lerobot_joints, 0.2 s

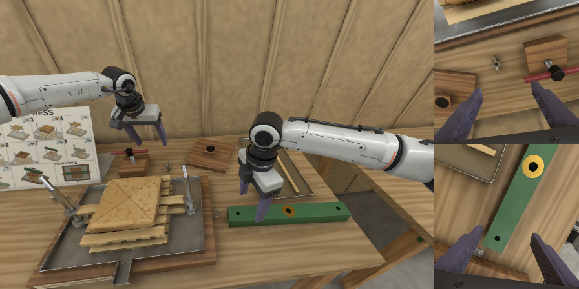R joints 83 29 -88 97 84 -89 138, 457 -99 843, 0 0 -100, -94 -35 0, 85. L joints 103 29 -112 62 -82 66 -147, 673 242 908, 31 0 -95, -1 100 -1, 85. Torso joints 316. Base. Head 0 38. Camera 156 0 1298, 79 0 -62, 0 -100 0
{"right_j1.pos": 83.1, "right_j2.pos": 28.6, "right_j3.pos": -88.2, "right_j4.pos": 97.4, "right_j5.pos": 83.8, "right_j6.pos": -89.2, "right_j7.pos": 138.2, "right_grip.pos": 66, "left_j1.pos": 102.6, "left_j2.pos": 28.6, "left_j3.pos": -112.5, "left_j4.pos": 61.8, "left_j5.pos": -81.7, "left_j6.pos": 65.7, "left_j7.pos": -147.0, "left_grip.pos": 67, "t1.pos": 315.8, "forward.pos": 0.0, "left.pos": 0.0, "turn_left.pos": 0.0, "pan.pos": 0.1, "tilt.pos": 38.0}

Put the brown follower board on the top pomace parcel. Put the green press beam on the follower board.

{"right_j1.pos": 83.0, "right_j2.pos": 28.7, "right_j3.pos": -88.2, "right_j4.pos": 97.2, "right_j5.pos": 83.8, "right_j6.pos": -89.1, "right_j7.pos": 137.9, "right_grip.pos": 66, "left_j1.pos": 102.5, "left_j2.pos": 28.3, "left_j3.pos": -112.5, "left_j4.pos": 61.4, "left_j5.pos": -81.7, "left_j6.pos": 65.7, "left_j7.pos": -147.1, "left_grip.pos": 67, "t1.pos": 315.8, "forward.pos": 4.2, "left.pos": 0.0, "turn_left.pos": -1.1, "pan.pos": 0.0, "tilt.pos": 38.0}
